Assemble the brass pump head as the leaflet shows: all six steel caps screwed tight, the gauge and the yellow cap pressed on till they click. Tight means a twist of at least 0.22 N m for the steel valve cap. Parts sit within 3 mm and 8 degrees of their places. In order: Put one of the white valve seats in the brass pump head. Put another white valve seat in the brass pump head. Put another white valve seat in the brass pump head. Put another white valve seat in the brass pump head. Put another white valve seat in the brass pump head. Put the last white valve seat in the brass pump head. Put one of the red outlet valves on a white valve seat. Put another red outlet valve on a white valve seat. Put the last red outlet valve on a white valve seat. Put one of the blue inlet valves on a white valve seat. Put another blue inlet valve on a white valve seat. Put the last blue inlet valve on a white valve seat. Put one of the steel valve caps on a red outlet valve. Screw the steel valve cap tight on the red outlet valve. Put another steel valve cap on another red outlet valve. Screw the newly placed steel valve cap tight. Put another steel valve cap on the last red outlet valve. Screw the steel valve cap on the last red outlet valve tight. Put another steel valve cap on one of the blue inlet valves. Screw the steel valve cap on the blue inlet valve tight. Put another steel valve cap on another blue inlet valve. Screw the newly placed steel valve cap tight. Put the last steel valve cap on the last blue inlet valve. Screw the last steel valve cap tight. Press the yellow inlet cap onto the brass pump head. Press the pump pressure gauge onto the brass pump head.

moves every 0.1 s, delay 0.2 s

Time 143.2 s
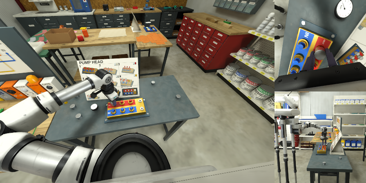C549 R457634336500600499446501584033e408562262 E493550

R500500500500561500500
R499500500500561500500
R499500500500561500500
R499500500500561501500
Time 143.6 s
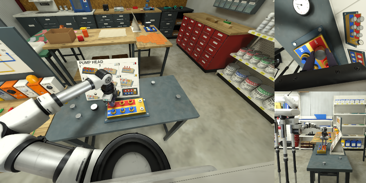C549 R458634336500600499532501595033e408565262 E493550

R499500500500561501500
R499500500499561501500
R499500500499559501511
R499500500500549501500
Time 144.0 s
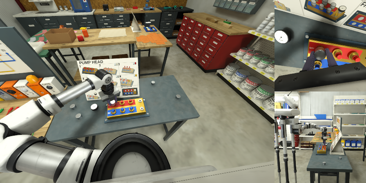C549 R457634336500600500594500534033e408566262 E493550

R499500500500534501500
R500500500500507501500
R501500500500481500500
R500500500500459500500e500502501
